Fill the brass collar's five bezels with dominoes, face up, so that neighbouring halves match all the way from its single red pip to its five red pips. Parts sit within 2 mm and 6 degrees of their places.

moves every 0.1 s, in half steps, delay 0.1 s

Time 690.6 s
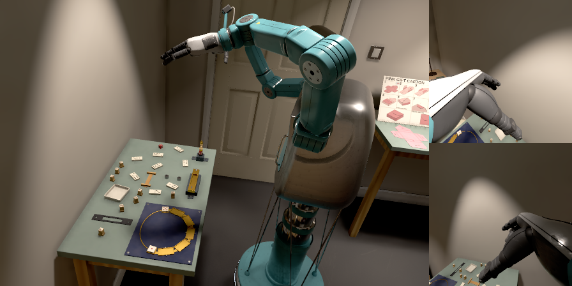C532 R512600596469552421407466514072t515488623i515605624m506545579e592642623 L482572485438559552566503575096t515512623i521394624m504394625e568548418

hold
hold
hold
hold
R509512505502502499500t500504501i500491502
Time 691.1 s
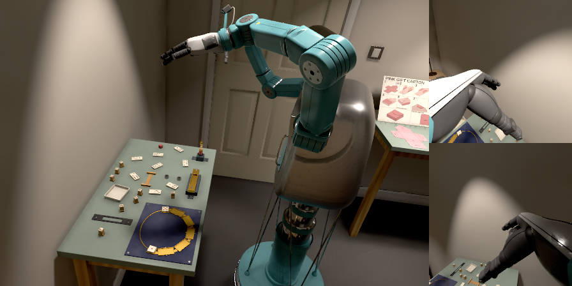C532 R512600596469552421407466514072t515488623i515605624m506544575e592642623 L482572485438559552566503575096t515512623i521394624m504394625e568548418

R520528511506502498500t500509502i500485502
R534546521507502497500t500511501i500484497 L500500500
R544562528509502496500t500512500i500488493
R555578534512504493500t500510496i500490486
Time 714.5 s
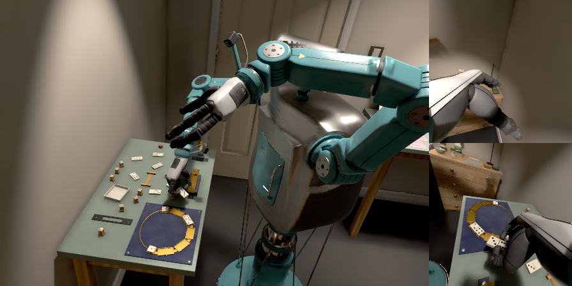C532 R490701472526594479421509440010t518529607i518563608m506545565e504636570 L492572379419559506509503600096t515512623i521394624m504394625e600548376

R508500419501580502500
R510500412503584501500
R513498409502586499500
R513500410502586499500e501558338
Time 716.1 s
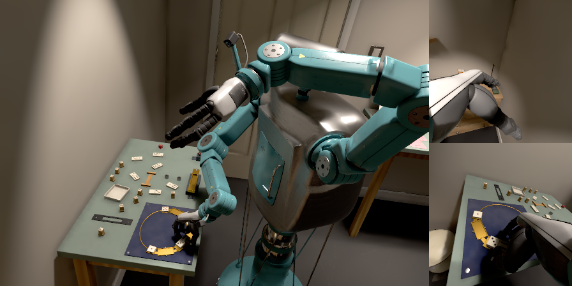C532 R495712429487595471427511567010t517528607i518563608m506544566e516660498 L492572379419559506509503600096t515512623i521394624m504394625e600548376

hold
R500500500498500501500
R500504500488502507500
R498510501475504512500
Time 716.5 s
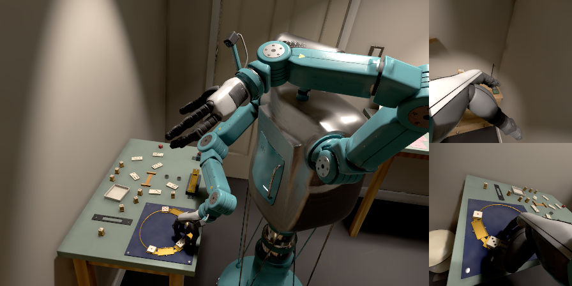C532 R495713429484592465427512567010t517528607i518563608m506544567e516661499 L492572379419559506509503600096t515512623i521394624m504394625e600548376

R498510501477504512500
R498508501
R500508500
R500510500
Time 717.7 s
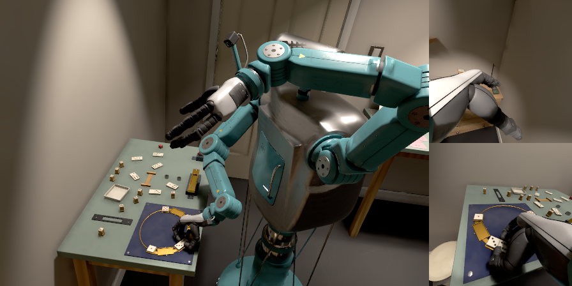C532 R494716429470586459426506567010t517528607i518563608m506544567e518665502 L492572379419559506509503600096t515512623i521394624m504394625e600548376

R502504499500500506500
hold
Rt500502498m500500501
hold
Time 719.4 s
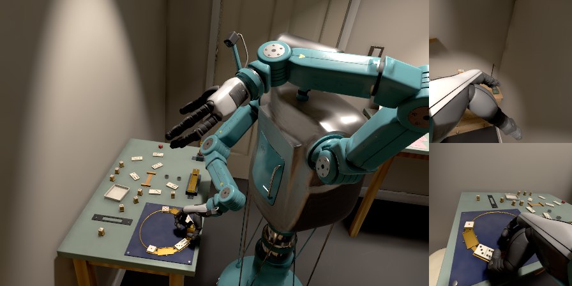C532 R493709440466586461429504570020t516523607i517571608m506544573e517669512 L492572379419559506509503600096t515512623i521394624m504394625e600548376

R448496605504516498500e472496587
R447500608504516498500e480494588
R445500609504516498500e484490588
R445500609504516498500e488488589
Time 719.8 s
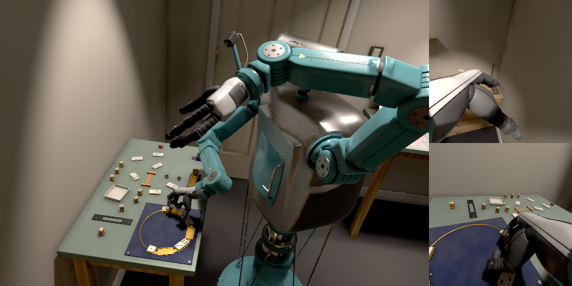C532 R480708466463587467438503578020t516522607i517571608m506543574e512668531 L492572379419559506509503600096t515512623i521394624m504394625e600548376

R445500609503516497500e491484585
R445500609503518497500e495480584
R445500609504518498500e500476580
R445500609504516498500e503474576
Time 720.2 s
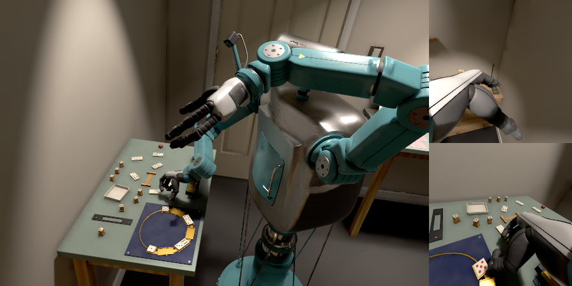C532 R469708486461588473447503585020t516522607i517571608m506543574e511664548 L492572379419559506509503600096t515512623i521394624m504394625e600548376

R447500608502516499500e506472573
R445500609502516499500e506470569
R445500609504516498500e508468563
R445500609503516497500e510468556
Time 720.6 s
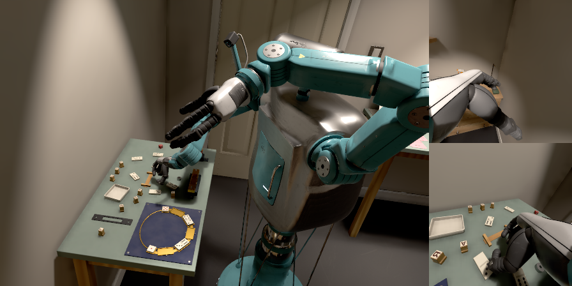C532 R457709509459589479457502590020t516522607i517571608m506543574e512657563 L492572379419559506509503600096t515512623i521394624m504394625e600548376

R445498609501516497500e509468550
R445500609502516499500e509470544
R446500606504516498500
R447498603503516497500
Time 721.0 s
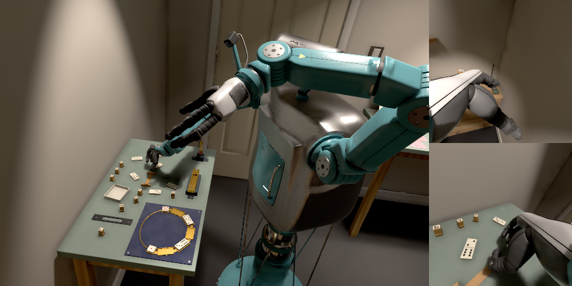C532 R444709535459590486470501595020t516522607i517571608m506543574e514651573 L492572379419559506509503600096t515512623i521394624m504394625e600548376

R453498592501514497500
R461500579502512499500
R471502555502508499500
R480506532500504500500
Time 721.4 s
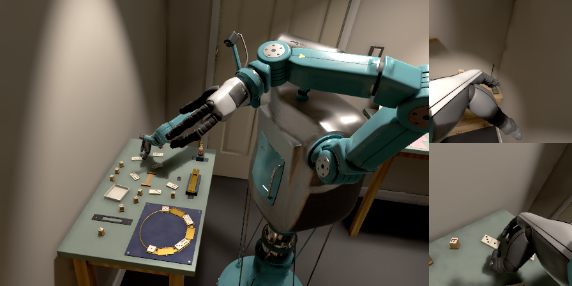C532 R437709549459591490477501597020t516522607i517571608m506543574e515648576 L492572379419559506509503600096t515512623i521394624m504394625e600548376

R491506515
hold
hold
hold
R495510498e493500492
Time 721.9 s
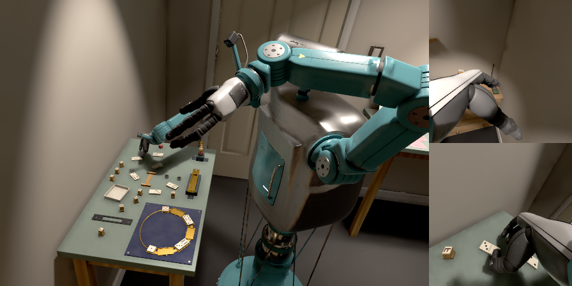C532 R435709551459591490477501597020t516522607i517571608m506543574e515648576 L492572379419559506509503600096t515512623i521394624m504394625e600548376

R490522496502502499500e491506484
R487530494e489512479
R487534494
R488526496501500502500
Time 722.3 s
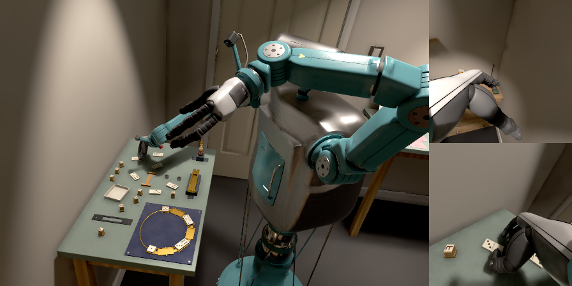C532 R433714550459591491478500598020t516522607i517571608m506543574e513650572 L492572379419559506509503600096t515512623i521394624m504394625e600548376

R490518497
R495510498
R500504500
hold
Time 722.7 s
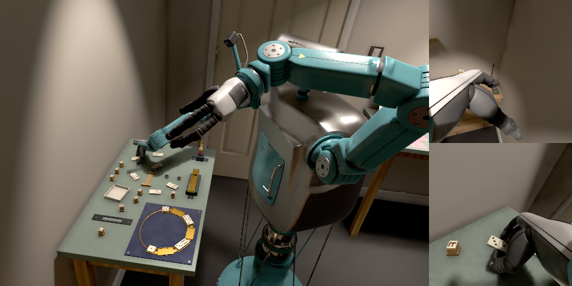C532 R431718550459591491478500598020t516522607i517571608m506543574e512652570 L492572379419559506509503600096t515512623i521394624m504394625e600548376

hold
Rt501503500i501497500
Rt501505500i501495500
Ri501495500
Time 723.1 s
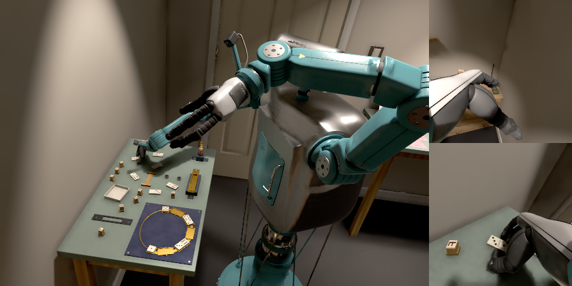C532 R432718550459591491478500598015t517526607i518568608m506543574e512652570 L492572379419559506509503600096t515512623i521394624m504394625e600548376

Ri500495500
Ri500495500
Rt500502500i500495500
Rt500503500i501495500
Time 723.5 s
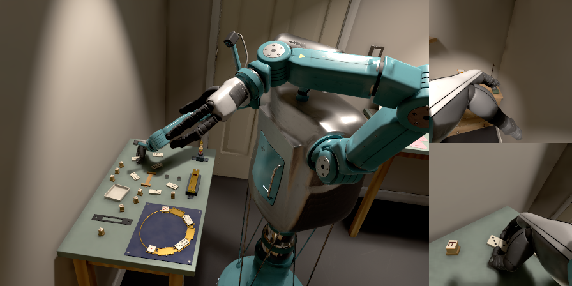C532 R432718550459591491478500598011t517528607i518563608m506543574e512652570 L492572379419559506509503600096t515512623i521394624m504394625e600548376

Rt500500499i500499499
Rt500502498i501497498m500500498
Rm500500497
Rt500504499i500496499m500500497
Rt500502499i500497499m500500497
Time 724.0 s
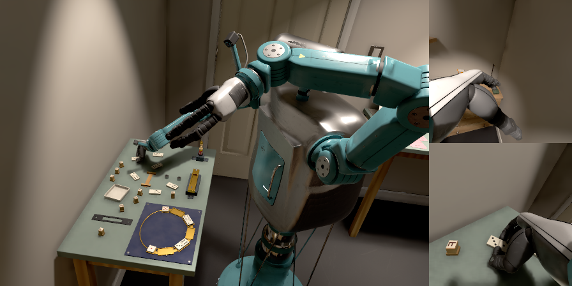C532 R432718550459591491478500598010t518528607i518563608m506544571e512652570 L492572379419559506509503600096t515512623i521394624m504394625e600548376

R500500500m500500497
R500490500
R501474497500498500500
R507456484500488500500
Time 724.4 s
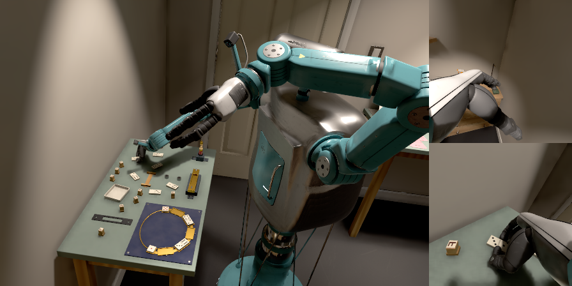C532 R432716550459591491478500598010t518528607i518563608m506544568e513651571 L492572379419559506509503600096t515512623i521394624m504394625e600548376

R518450469499472498500
R531460444499452498500
R543478424498434496500
R549490413498426496500e521474537
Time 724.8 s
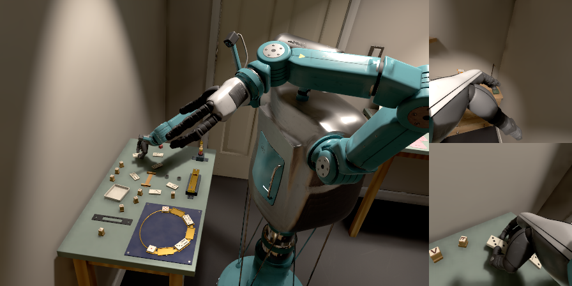C532 R437707540463591481454500589010t518528607i518563608m506544568e516646579 L492572379419559506509503600096t515512623i521394624m504394625e600548376

R550494411498422496500i501496498m500500499e516474530
R551492408498422496500t500502498i501495498e512478523
R551492406500422496500t500503498m500501498
R548492405500422496500m500501498
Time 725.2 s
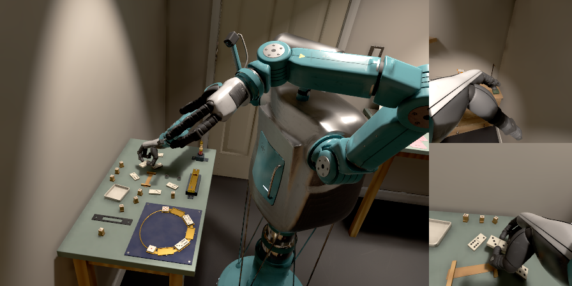C532 R449706521482592465414502550010t518528607i518563608m506544567e519642584 L492572379419559506509503600096t515512623i521394624m504394625e600548376

R548492405500420496500m500501498
R550492404500420496500
R549492402500420496500m500500499e470486480
R548492401501422497500e459484467
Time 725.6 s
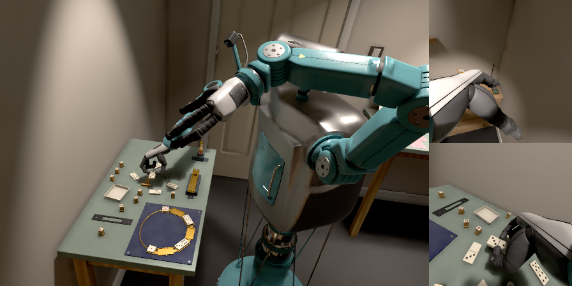C532 R462704498509593463401505488010t518529607i518563609m506545565e515640582 L492572379419559506509503600096t515512623i521394624m504394625e600548376

R548492401501422497500
R548492401503422497500
R548492401504422498500
R550492400502422499500
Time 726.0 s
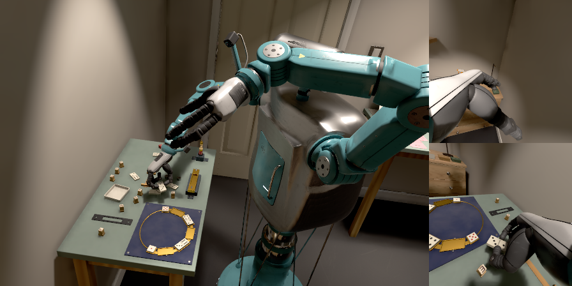C532 R472703481526593474419507442010t518529607i518563609m506545565e504637570 L492572379419559506509503600096t515512623i521394624m504394625e600548376

R553490401502422499500t499502499
R551490402503422501500
R552492404503424501500t499502498
R547492414503434501500
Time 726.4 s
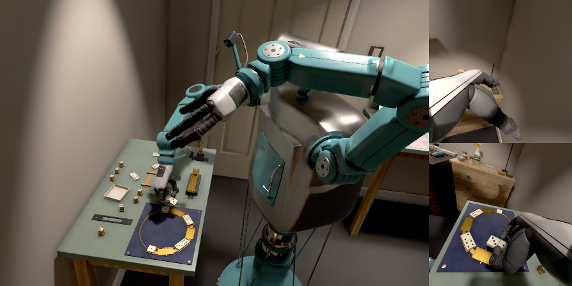C532 R483701461535593494463509408010t518529607i518563609m506545565e496638549 L492572379419559506509503600096t515512623i521394624m504394625e600548376

R541494430503444501500
R527496450501460502500i501494497
R519496466500474500500
R508498484500488500500i501495498
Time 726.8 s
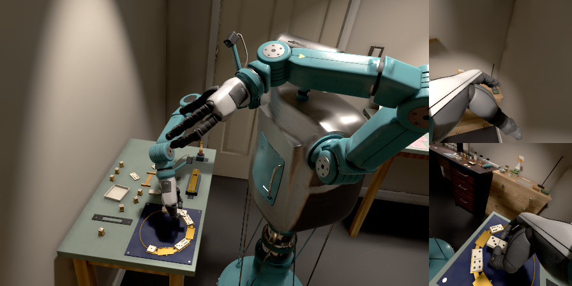C532 R491700448534594509498510401010t518529607i518563609m506545565e494640534 L492572379419559506509503600096t515512623i521394624m504394625e600548376

Rt500501499i501496498m500500501
Rm500499502
hold
Rt499501499m500500502 B501500501
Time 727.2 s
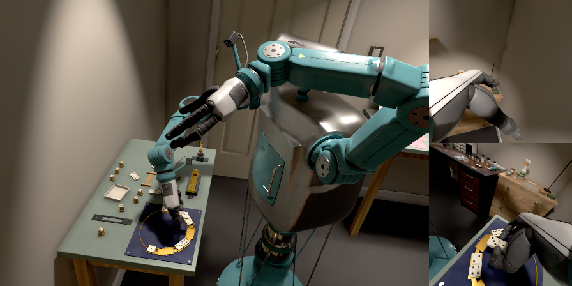C532 R491700446534594510501510400010t518529607i518563608m506544566e494640533 L492572379419559506509503600096t515512623i521394624m504394625e600548376

B509501511
B522503529
B533505544
R496504495502498499500 B538505551
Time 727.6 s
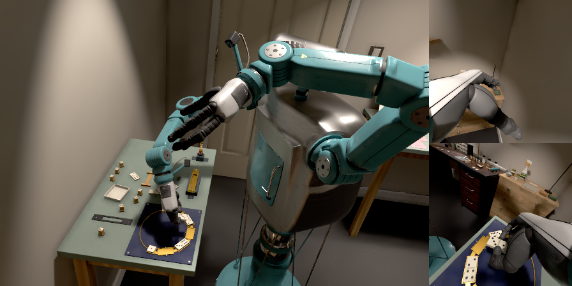C532 R486700436533594512509510401010t517528607i518563608m506544568e482640522 L492572369419559499501503600096t515512623i521394624m504394625e600548373

B536505546
B525503532
B510501513
hold
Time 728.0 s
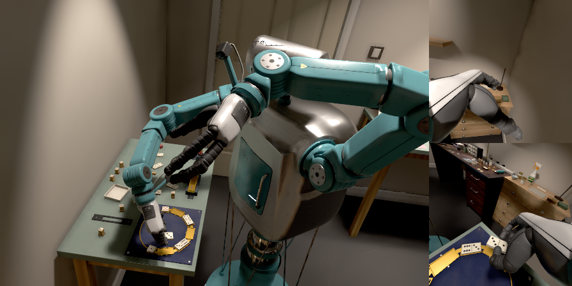C532 R480700420532593517520511403010t517528607i518563608m506544568e467640505 L492572354420559492491502600096t515512623i521394624m504394625e600548370

hold
hold
hold
hold
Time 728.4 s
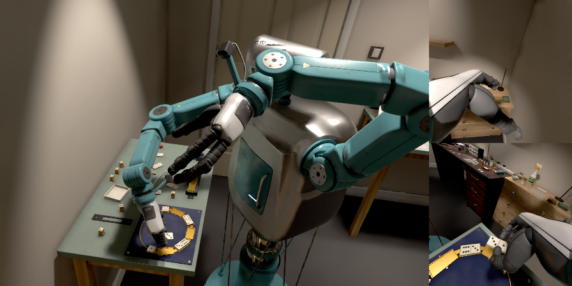C532 R481700421532593516519510402010t517528607i518563608m506544568e468640506 L493572355419559492491503600096t515512623i521394624m504394625e600548370

hold
R500510500
R498524501
R498538501500502500500
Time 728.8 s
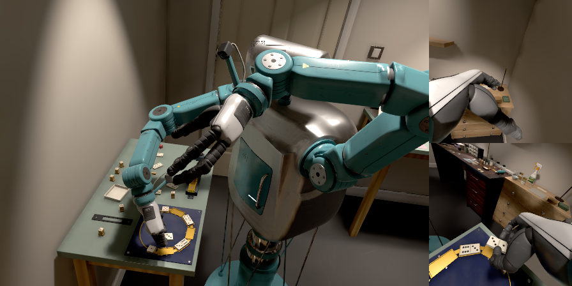C532 R481702421532593516519510402010t517528607i518563608m506544568e469641506 L493572355419559492491503600096t515512623i521394624m504394625e600548370

R499546503
R499544503
R498534501
R499522498498500501500
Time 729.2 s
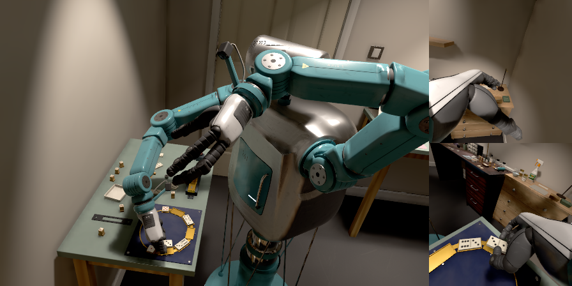C532 R480710421532593516518510402010t517528607i518563608m506544568e471646505 L493572355419559492491503600096t515512623i521394624m504394625e600548370

R500512500
hold
R500502500
hold
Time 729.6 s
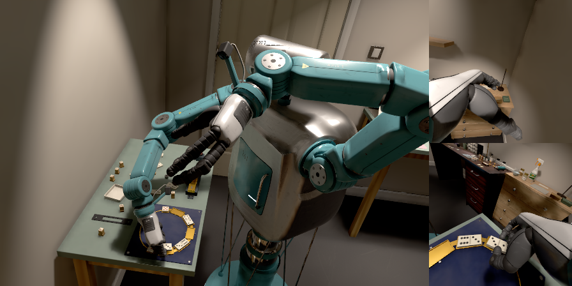C532 R480712421532594515518510402010t517528607i518563608m506544568e471647505 L493572355419559492491503600096t515512623i521394624m504394625e600548370

hold
R502506499500502494500
R504512498500506489500
R504514498
R502510499
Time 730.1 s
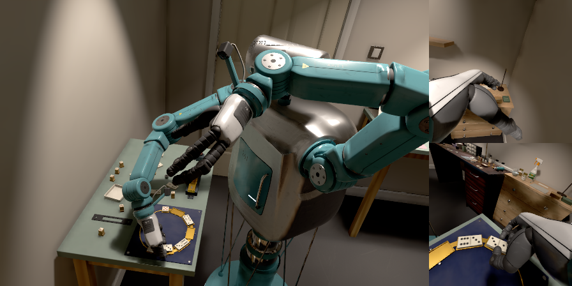C532 R481714421537592514516509402010t517528607i518563608m506544568e472649504 L493572355419559492491503600096t515512623i521394624m504394625e600548370

R500506500499500498500
R500504500498500496500
R502502499496500495500t501501499i500496498
R504502498496500495500
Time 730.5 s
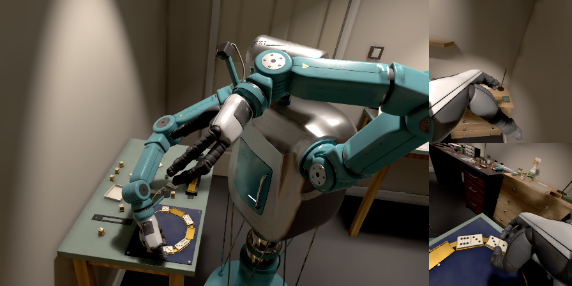C532 R481715421538591514516508402010t517528607i518563608m506544568e473650504 L493572355419559492491503600096t515512623i521394624m504394625e600548370

R502502499493500492500
R500504500491500489500
R498504501491500489500
R498504501493500492500
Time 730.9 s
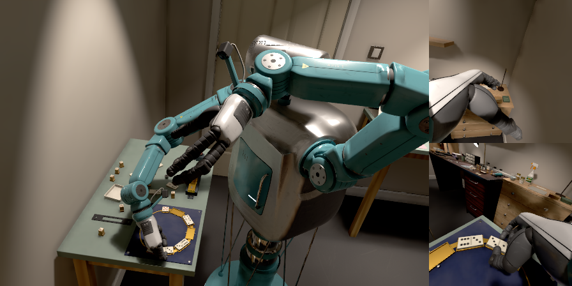C532 R482716421544589509517501401010t518528607i518563608m506544568e475653505 L493572355419559492491503600096t515512623i521394624m504394625e600548370

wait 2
Ri501497499
R500500500t500501500i500499500
Rt500499500i500501500
R500498500t500498500
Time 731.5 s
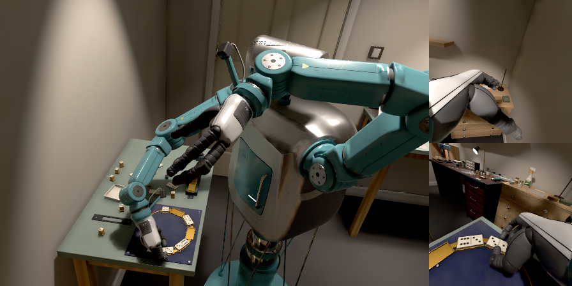C532 R482716421546588507517499401011t518527607i518563608m506544568e475654505 L493572355419559492491503600096t515512623i521394624m504394625e600548370

Rt500497500i500503500
R498496501t499495500i499507500m500500502
R492486501i499507500m500499504
R484474504m500499505
R474466528500496500500t499499499m500500504e482476520
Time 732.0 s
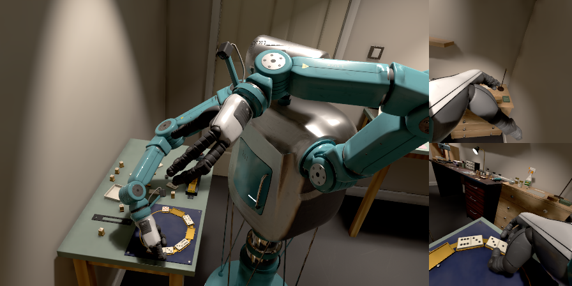C532 R480713421546589506517498401019t518523607i517570608m506543571e474652506 L493572355419559492491503600096t515512623i521394624m504394625e600548370

R469466558501490502500i500501499
R470478592501486502500
R475492614501482502500m500500501
R477500626501480502500e498488587
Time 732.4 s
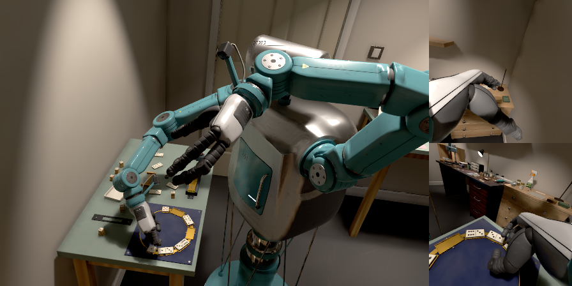C532 R474708435544589510524499403020t517522606i517571607m506544573e471648519 L493572355419559492492503600096t515512623i521394624m504394625e600548370

R476500628499480503500e501484584
R476500628499480503500e504482580
R476500628501480502500e508482574
R476502628501480502500e513482568
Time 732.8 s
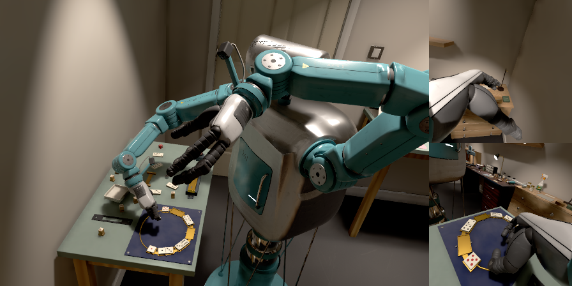C532 R469708462540590515538499407020t517522606i517571607m506544574e472645537 L493572355419559492492503600096t515512623i521394624m504394625e600549370

R476500628501480502500e515480565
R476500628501480502500e518480560
R476500628501480502500e517480553
R476500628501480502500e520482548
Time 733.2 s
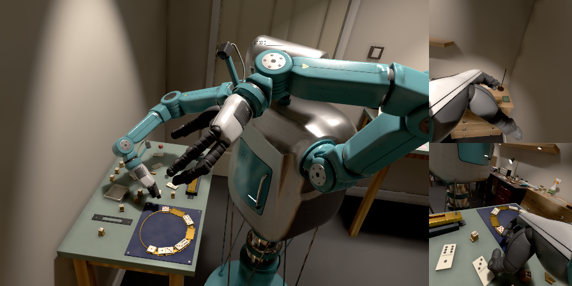C532 R463708493535591521552499414020t517522606i517571607m506544574e476640550 L493572355419559492492503600096t515512623i521394624m504394625e600548370

R478502627501482502500e517480543
R478502627499482503500
R477500624499482503500
R480500610501482502500
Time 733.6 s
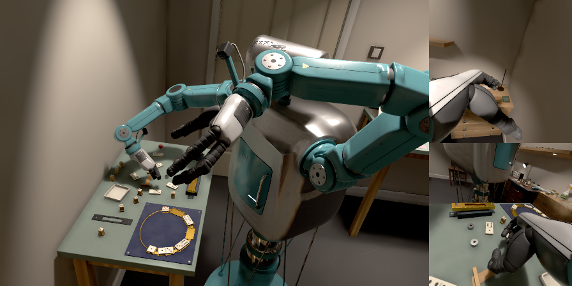C532 R458708517531592523561499421020t517522606i517571607m506544574e479637559 L493572355419559492492503600096t515512623i521394624m504394625e600548370

R483500591501486502500
R489504563500490500500
R494506539500494500500
R498506516
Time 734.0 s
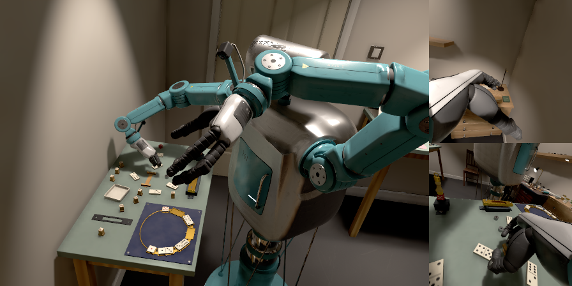C532 R455709535528593525568499427020t517522606i517571607m506544574e481636561 L493572355419559492491503600096t515512623i521394624m504394625e600548370

R500502504
hold
hold
R503510503503500501500
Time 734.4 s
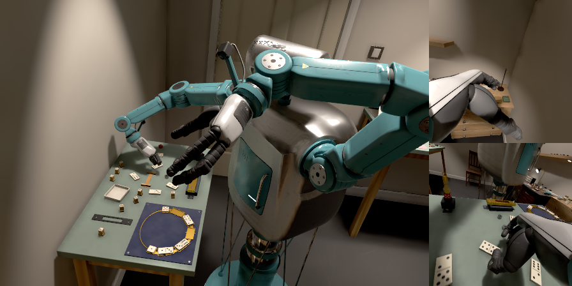C532 R455709535528593526569499427020t517522606i517571607m506544574e481636561 L493572355419559492491503600096t515512623i521394624m504394625e600548370

R507522506
R510532509501498502500
R510534509
R509530507
